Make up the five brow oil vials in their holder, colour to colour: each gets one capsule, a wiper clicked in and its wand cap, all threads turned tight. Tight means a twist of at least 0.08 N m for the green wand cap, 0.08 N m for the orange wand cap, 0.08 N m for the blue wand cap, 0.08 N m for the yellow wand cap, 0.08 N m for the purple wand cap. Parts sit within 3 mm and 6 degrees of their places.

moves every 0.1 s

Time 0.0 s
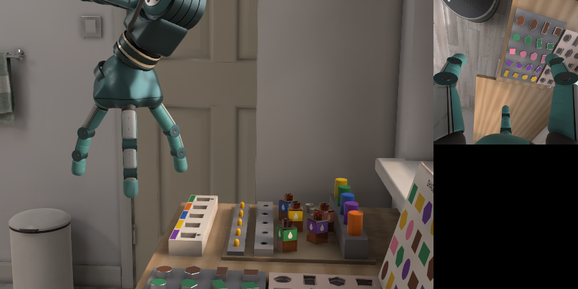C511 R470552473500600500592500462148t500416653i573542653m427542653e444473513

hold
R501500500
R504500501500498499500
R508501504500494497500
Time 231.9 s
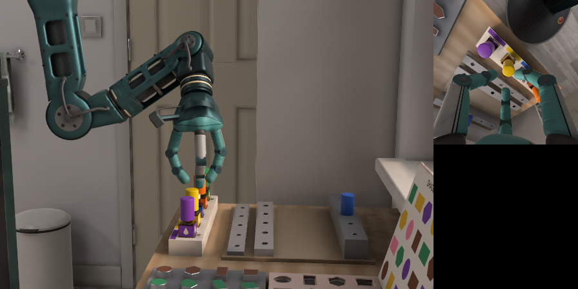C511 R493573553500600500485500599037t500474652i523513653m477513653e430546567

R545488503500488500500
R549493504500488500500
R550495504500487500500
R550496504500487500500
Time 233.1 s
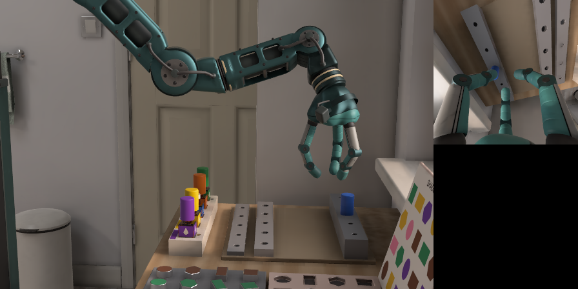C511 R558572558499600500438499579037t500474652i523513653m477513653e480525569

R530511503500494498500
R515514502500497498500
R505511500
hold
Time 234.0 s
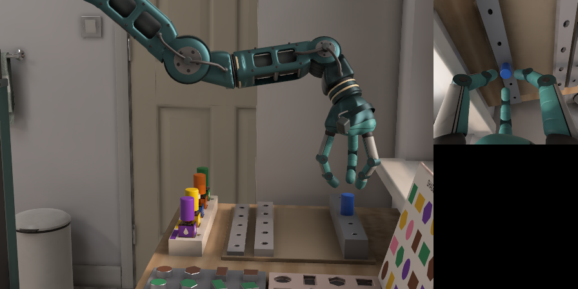C511 R564576558501600500435501576037t500474652i523513653m477513653e486519569

R500511500
R500514500
R500513500
R500512500
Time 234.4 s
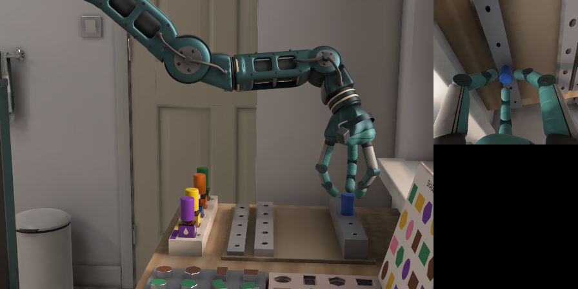C511 R564581558500600500435501576037t500474652i523513653m477513653e486519569

R500510500
R500506500
hold
hold
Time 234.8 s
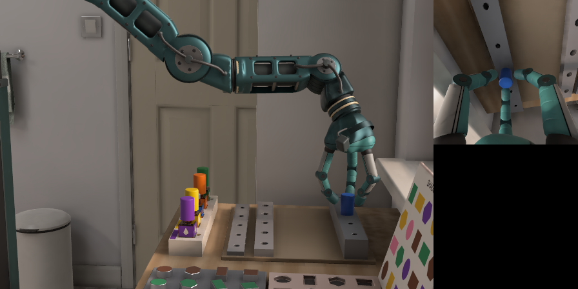C511 R564584558501600500435501576037t500474652i523513653m477513653e487519569

hold
Rt500504501i495497500m505497500
Rt500504501
Rt500505500i495497500m505497500
Rt500506499i495497499m505497499
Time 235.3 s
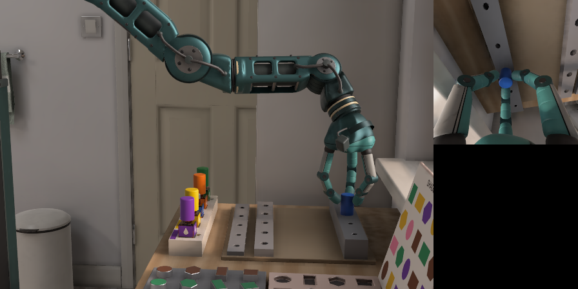C511 R564584558501600500435501576026t500478653i518510653m482511653e487519569

Rt500506500i495497500m505497500
Rt500503500i498499500m502499500
Rt500504498i494497497m506497497
Rt500508496i489494494m511494494
Rt500511494i486492491m515492491
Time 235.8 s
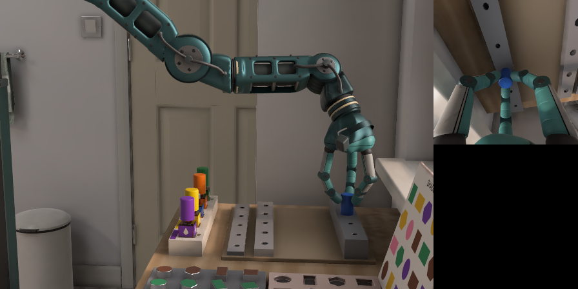C511 R564584558501600500435501576021t500481653i516509653m484510653e487519569

Ri486492492m514492492
hold
Ri487493493
hold
hold
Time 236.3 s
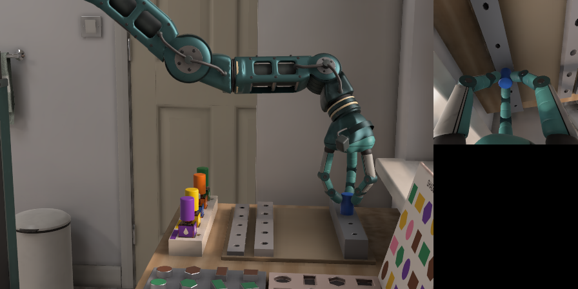C511 R564584558501600500435501576020t500481652i516509652m484509652e487519569

R500492500
R499484500
R493476501500498501500
R484472502500495501500
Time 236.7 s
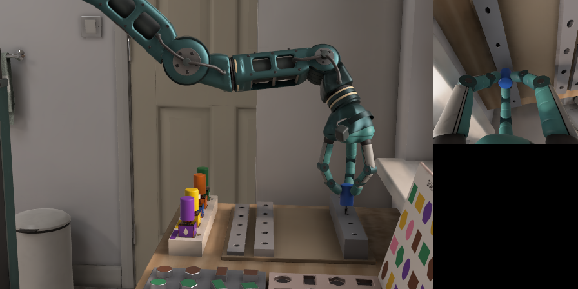C511 R563578559500600500434501575020t500481652i516509652m484509652e485520569

R468479504500491500500
R454488506500488500500
R447492507500487500500
R446492506500486500500
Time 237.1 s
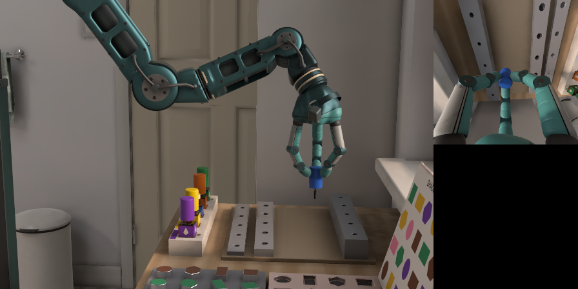C511 R545571561501600499423501564020t500481652i516509652m484509652e468534569

R447493506500486500500
R448494507500486500500
R448494507500486501500
R447494506500486501500
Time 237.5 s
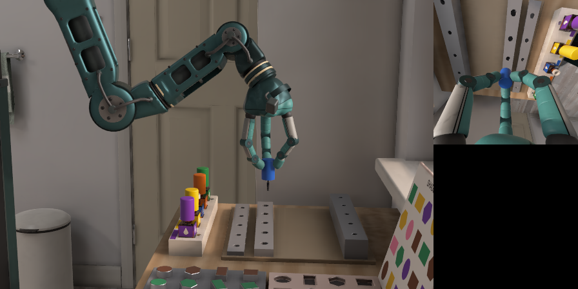C511 R522568564502600499412502547020t500481652i516509652m484509652e448542569

R447495506500485501500
R447496506501485500500
R449498506501485500500
R453501505500487500500
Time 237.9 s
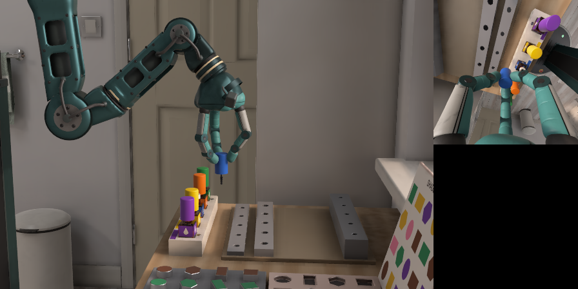C511 R500566566503600500403503526020t500481652i516509652m484509652e426546567

R467508504500491501500
R481513503500494501500
R493510501
hold
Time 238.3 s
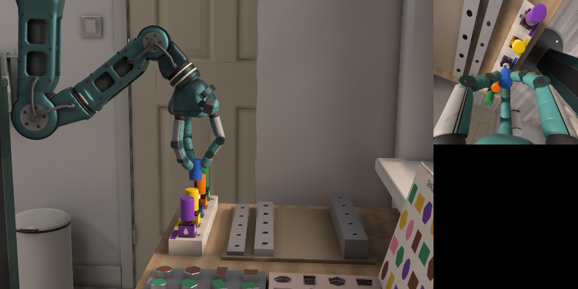C511 R490569568503600500401503516020t500481652i516509652m484509652e414545566

hold
R500500500
hold
hold
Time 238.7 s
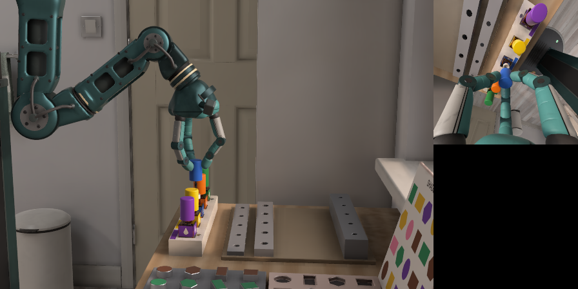C511 R490569568503600500401503516020t500481652i516509652m484509652e414545566

R501502500500500502500
R503503500500500503500
R502505500
R501507500
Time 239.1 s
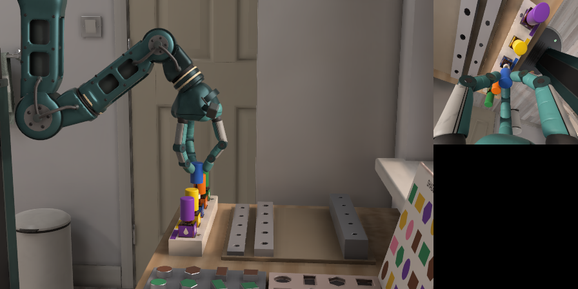C511 R490571568500600500401500516020t500481652i516509652m484509652e415546566

R500508500
R499508500
R499509500
R500510500
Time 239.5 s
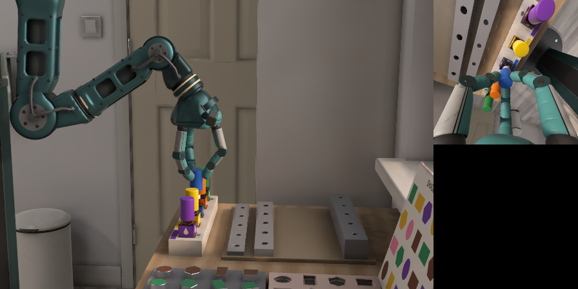C511 R490575568500600500401500516020t500481652i516509652m484509652e413545566

R500510499
R500509499
R500509500
R500509500
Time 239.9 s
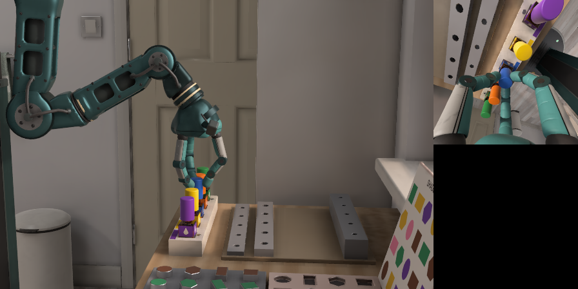C511 R490579568500600500401500516020t500481652i516509652m484509652e411545566

hold
R500502500
hold
hold
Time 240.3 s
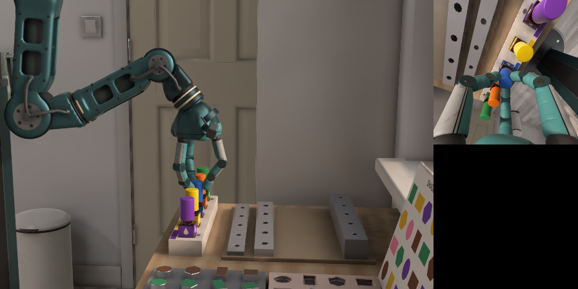C511 R490580567500600500401500516020t500481652i516509652m484509652e411545566

R500500500500512500500
R500500500500526500500
R500500501500535500500
R500500500500540500500
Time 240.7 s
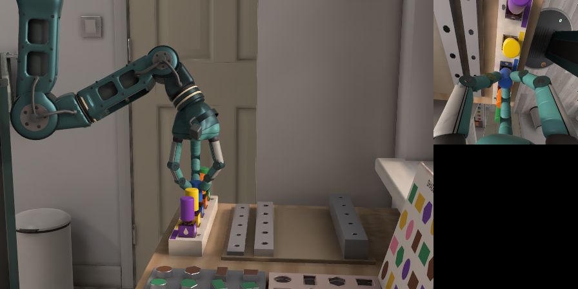C511 R490580568500600500415500553020t500481652i516509652m484509652e413545565

R501500500500542500500
R501500500500541501500
R501500500500537501500
R501500500500530500500
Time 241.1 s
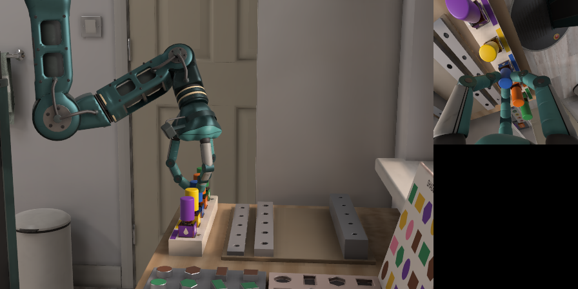C511 R490580567500600501459500591020t500481652i516509652m484509652e422546567

R500500501500517500500
hold
R500500500
hold
Rt500508497i491494496m510494495
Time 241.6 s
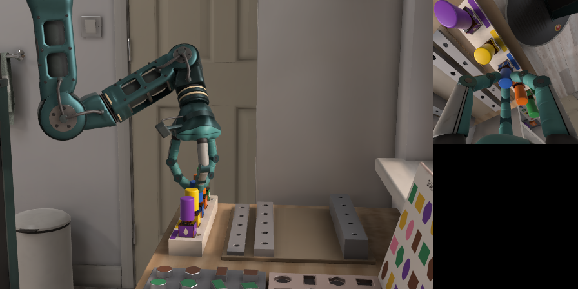C511 R490580568500600500468500595021t500481652i516509652m484509652e425546567

Rt500503499i497498499m503498499
Rt500499500i501500500m499500500
Rt500499500
Rt500498500i501501500m499501500
Rt500498500i502501500m498501500
Rt500494500i505503500m495503500
Rt500495500i505503500
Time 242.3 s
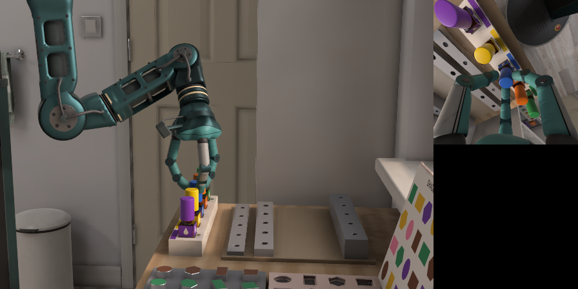C511 R490580568500600501467500595028t500477653i519511652m481511653e425546567

hold
Rm498501500
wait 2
R500499500
R500494500e501494500
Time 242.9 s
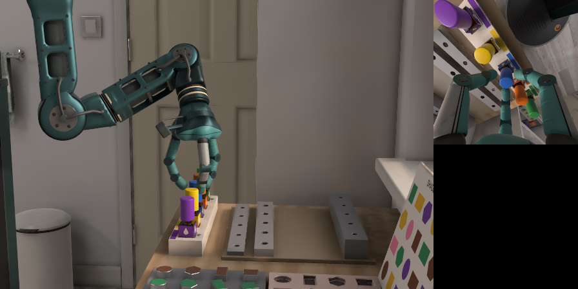C511 R490580568500600501467499595036t500473653i523513652m477513653e425546567

R500487500e500486500
R500481500e501480500
R500476500e502479501
R500474500e503479501
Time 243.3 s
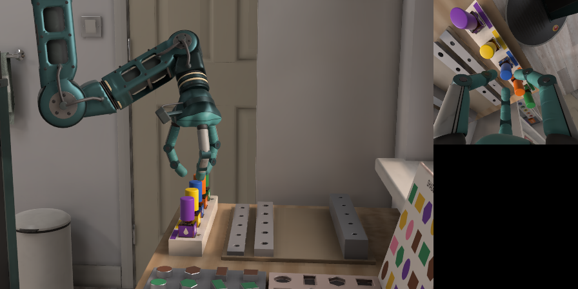C511 R490572568500600501467500595036t500473653i523513652m477513653e425539567

R500477500e501480500
R500480500e501480500
R500480500e501480500
R500480500e501480500
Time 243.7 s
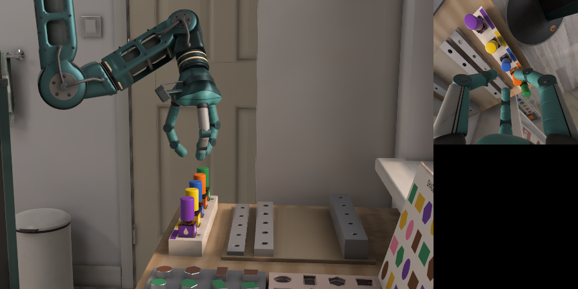C511 R490562568500600501467500595036t500473653i523513652m477513653e426530567

R500482500e500480500
R500481500e500480500
R500481500e500480500
R500481500e500480500
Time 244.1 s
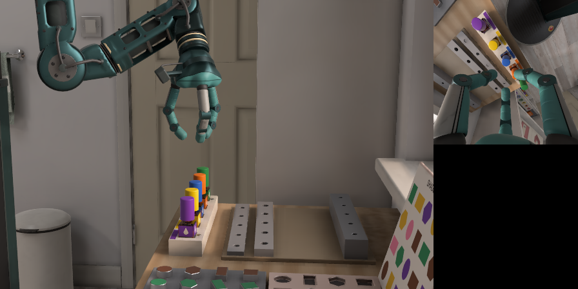C511 R490554568500600501467500595036t500473653i523513652m477513653e426521567

R500480500e500480500
R500481500e500480500
R500485500e499480500
R500491500e498485499
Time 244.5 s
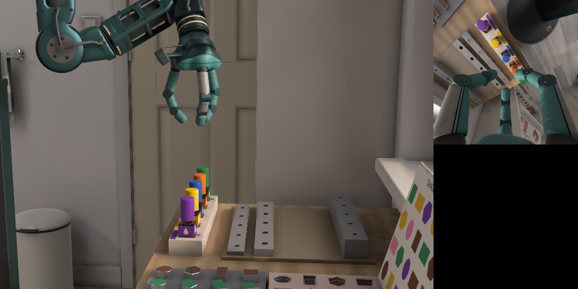C511 R490547568500600501467500595036t500473653i523513652m477513653e425513567

hold
hold
hold
hold
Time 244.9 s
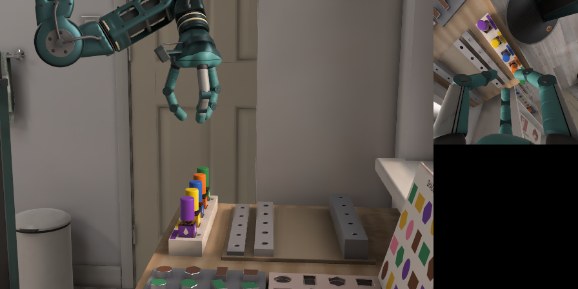C511 R490545568500600501467499595036t500473652i523513652m477513653e425511567

hold
B498500506
B494500518
B489500533
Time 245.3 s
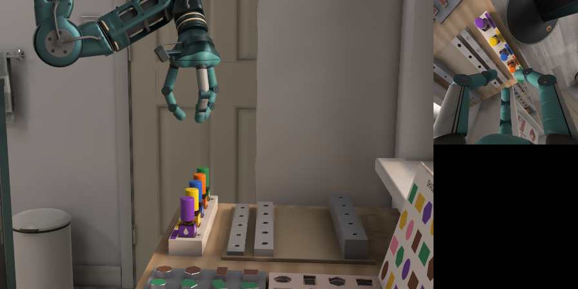C511 R489545571500600501464499593036t500473653i523513652m477513653e424511568

R498499501 B485499546
B481499556
B478499564
R499500500 B476499569
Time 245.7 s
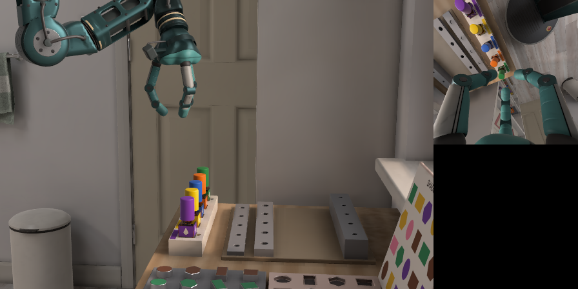C511 R478545586500600500448500586036t500473653i523513652m477513653e416511571

B475498573
R500500500 B475498574
B476498571
B478499564
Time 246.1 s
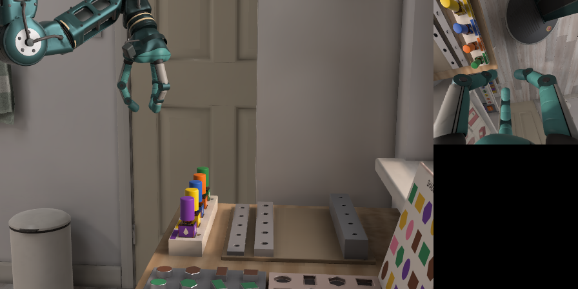C511 R463545600500600500432500574036t500473653i523513652m477513653e404511573

B481499557
B484499548
B488499537
R502500499 B492499523
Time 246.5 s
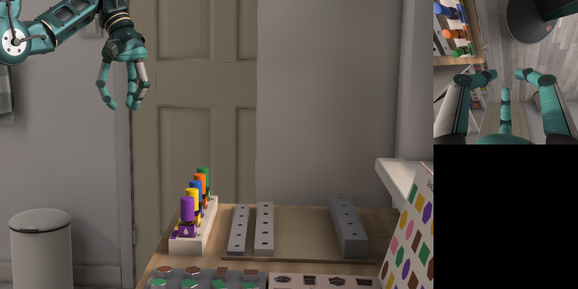C511 R450545609500600500422500562036t500473653i523513652m477513653e396511573

B497500510
hold
hold
R508497498500497500500t500501500i499500500m501500500
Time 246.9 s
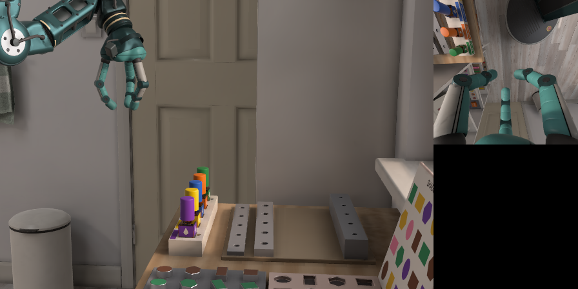C511 R450545609500600500421499561036t500473653i523513652m477513653e395511573

R516494496501494501500
R526502493501489502500
R535514491501485502500
R539521490501482502500
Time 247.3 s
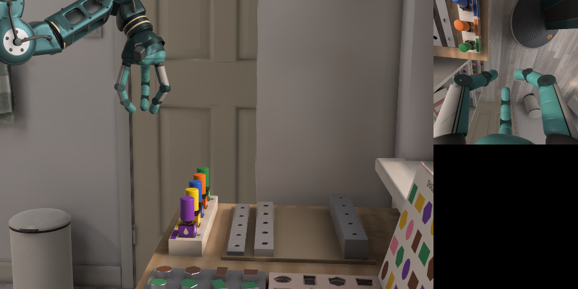C511 R462548606496600502411496546035t500474652i522513652m478513653e398511575

R539522490501482502500
R538522491501482501500
R536522491501482501500
R534523491501481501500
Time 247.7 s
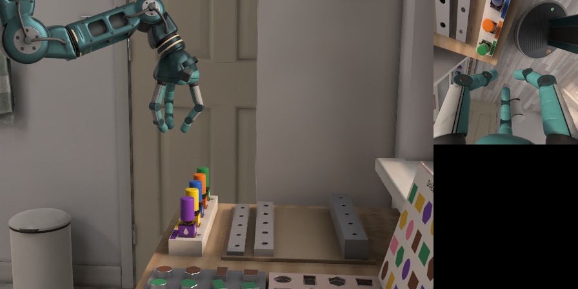C511 R478558601492600501402492520035t500474652i522513652m478513653e405510577

R534523492501481501500
R533523492500482501500
R530523493500484501500
R520523495500489501500
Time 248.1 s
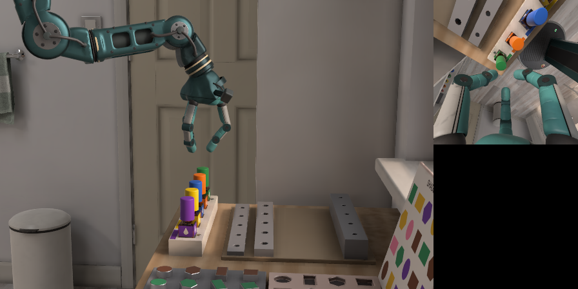C511 R492568598489599499401489495035t500474652i522513652m478513653e416508579

R510520497500494500500
R504512499500497499500
hold
hold
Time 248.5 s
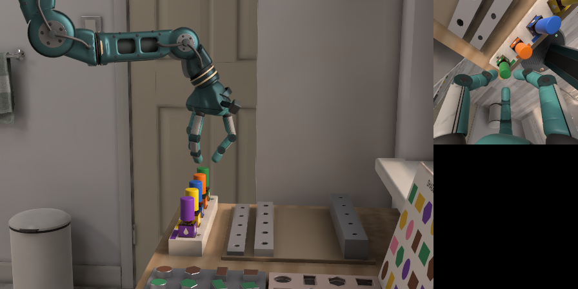C511 R493572598489599499401489491035t500474652i522513652m478513653e419507579

hold
hold
hold
hold
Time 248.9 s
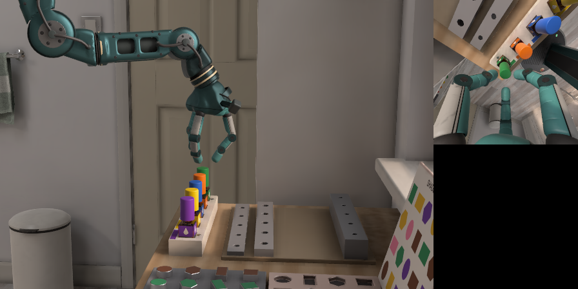C511 R493572598490599499401490491035t500474652i522513652m478513653e418507579

R499505500500498500500
R498509500501497499500
R499511500501498498500
R499512500500499498500
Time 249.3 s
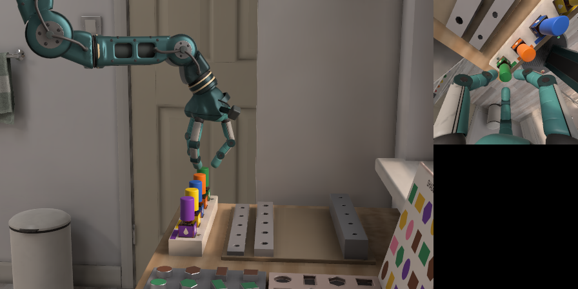C511 R493576598491600499401491488035t500474652i522513652m478513653e418508579

R500511500
R500510500500500499500
R500506500
hold
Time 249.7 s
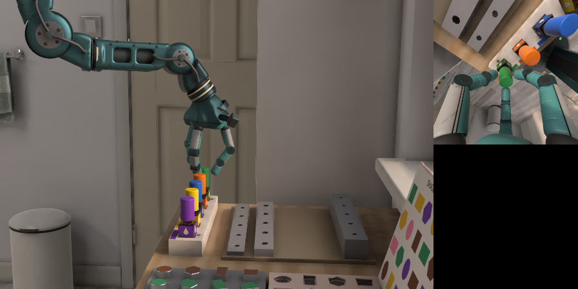C511 R493580598492600499401492488035t500474652i522513652m478513653e417508579

hold
hold
R501499499t500505500i496498500m504497500
R501499499500500499500
Rt500505500i496498500m505497500
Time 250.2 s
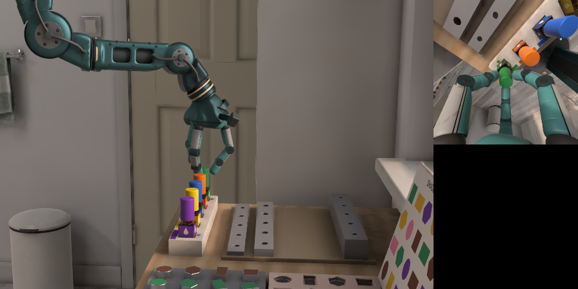C511 R493579597493600499401493488027t500479652i519511652m481511653e417508579

R500500500500501500500t500505500i496497500m505497500
R500500500t500505500i496498500m505497500
R500500500500503500500t500501500i495497500m501500500
R500500499500514500500t500508496i489494494m512493494
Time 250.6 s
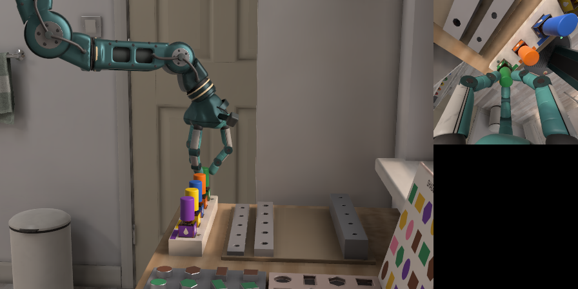C511 R493579597493600499401493493023t500481653i517510653m482510654e417508579

R500501499500528500500t500517490i478488486m523487485
R500501500500540500500t500519490i478487485m525486484
R500500500500548500500
R500500500500552500500t500519490i476486484m526485483
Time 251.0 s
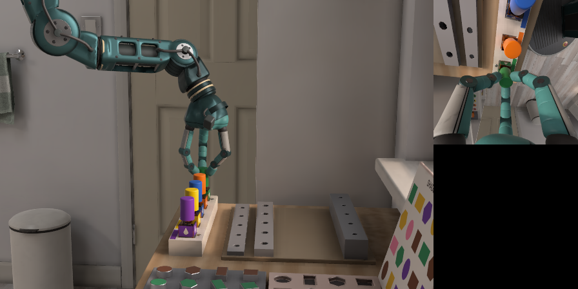C511 R493580597494600504415493552020t500483652i516509652m484509652e420507581

R500500500500553500500t500521488i473485481m529483480
R500500500500553500500t500522487i472484480m530483478
R500500501500553500500
R500499501500552500500
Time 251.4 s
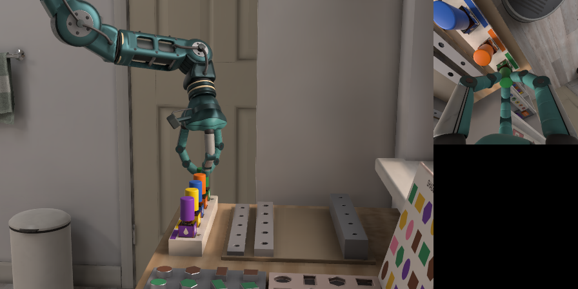C511 R493580597499600507478493597019t500483651i516509652m484509652e429502586

R501499500500552501500
R501500500500552501500
R500500500500552500500
R500500500500552500500
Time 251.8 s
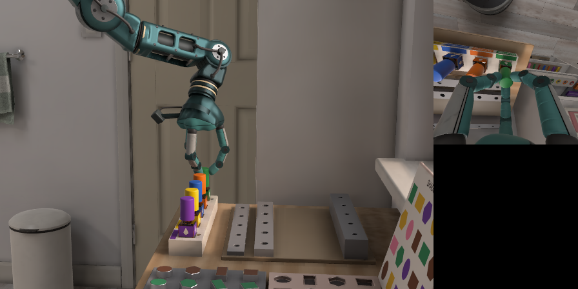C511 R493580597504600506552493585019t500483651i515509652m484509652e441495589

R500500500501552500500
R501499500501553500500
R501500501501553500500
R501500501501553500500
